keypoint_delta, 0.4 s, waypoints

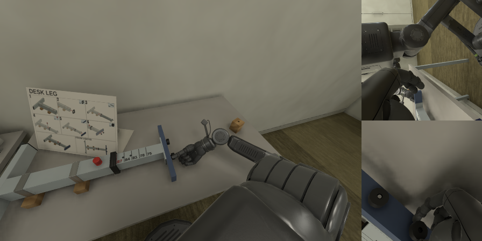R -15 520 303, -95 -2 -32, -6 99 12, 8, tips 5 31 125, 26 64 126, 7 44 70, -10 42 62, -22 41 57. L -434 405 -158, 16 66 74, -98 -1 22, 81, tips 15 2 124, 23 -94 125, 6 -95 125, -10 -41 66, -22 -40 59. Base. Head -37 42. Camera 579, 2 70 71, 100 -3 0

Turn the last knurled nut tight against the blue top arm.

R500500500499507501500491499t512507497i490492497m500500500l500500500 L500500500496500501504500499t500501500i500499500m500499500r500500500l500500499 B500500500
